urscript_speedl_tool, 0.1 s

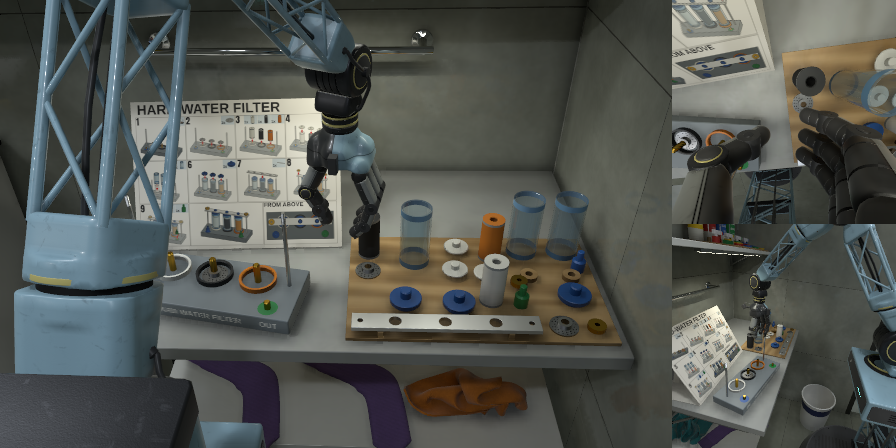R -6 638 924, 0 100 -1, 97 0 -23, 37, tips 0 -31 176, 30 28 178, 0 30 178, -30 29 178. Base. Camera 780, -2 58 82, 100 3 0

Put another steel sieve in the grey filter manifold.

speedl(in_tool([0.064, 0.095, 0.132, 0.03, 0.02, 1.22]), a=5)
rq_move(192)
set_thumb([0.000, 0.000, 0.000])
set_index([0.000, 0.000, 0.000])
set_middle([0.000, 0.000, 0.000])
set_ring([0.000, 0.000, 0.000])
set_base([0.000, 0.000, 0.00])
